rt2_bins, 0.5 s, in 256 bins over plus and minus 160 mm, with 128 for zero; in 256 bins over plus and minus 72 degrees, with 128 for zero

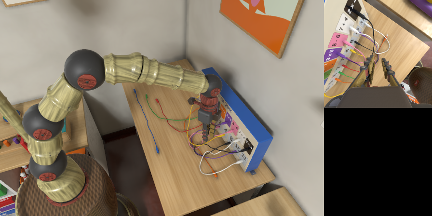R 655 -153 200, 3 -6 -100, -91 -41 -1, 24. Camera 242 -584 989, 29 62 -72, 88 -48 -6

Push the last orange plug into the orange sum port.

0 116 46 81 131 129 77 209
